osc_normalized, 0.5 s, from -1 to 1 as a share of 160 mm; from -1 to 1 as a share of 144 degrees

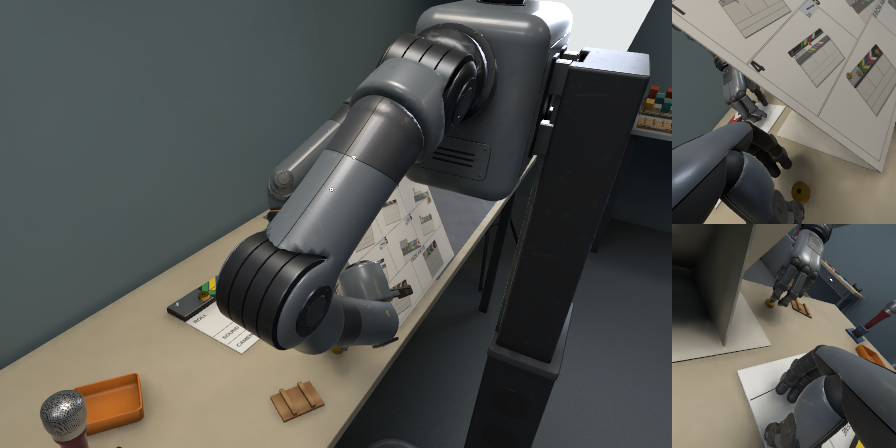R 428 -14 20, 0 0 -100, -50 87 0, 34, tips 17 22 124, 26 72 125, 6 72 124, -13 40 66. L 221 113 45, 0 1 -100, -84 54 0, 39, tips 17 -19 124, 26 -74 124, 6 -75 124, -13 -40 67. Base. Camera -115 779 711, 41 -77 -49, -87 -49 4

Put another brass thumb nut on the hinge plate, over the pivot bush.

[0.000, 0.000, 0.000, 0.000, 0.000, 0.000, 0.28, 0.000, 0.000, 0.000, 0.000, 0.000, 0.000, 0.000, 0.000, 0.000, 0.000, 0.000, 0.000, -0.008, -0.011, -0.118, 0.000, 0.003, 0.000, 0.18, 0.000, 0.000, 0.000, 0.000, 0.000, 0.000, 0.000, 0.000, 0.000, 0.000, 0.000, 0.000, 0.000, 0.000, 0.000]
